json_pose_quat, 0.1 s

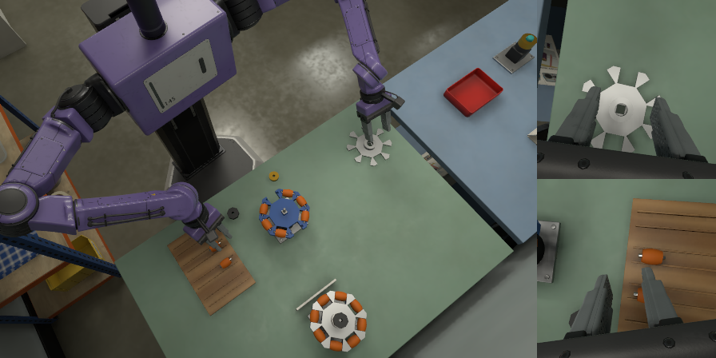R 478 -184 98, 44 10 -89, 20 -98 -1, 35. L 526 393 106, 50 -7 -86, -14 -99 0, 57. Base. Camera 755 -202 1133, -30 21 -93, 64 76 -3
{"right": {"position": [0.478, -0.184, 0.098], "rotation": [0.029, -0.967, -0.096, -0.233], "gripper": 0.035}, "left": {"position": [0.526, 0.393, 0.106], "rotation": [0.020, 0.963, -0.068, 0.259], "gripper": 0.057}, "base": [0.000, 0.000, 0.000]}

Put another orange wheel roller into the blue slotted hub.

{"right": {"position": [0.467, -0.212, 0.065], "rotation": [-0.008, -0.973, 0.029, -0.229]}, "left": {"position": [0.526, 0.393, 0.105]}}
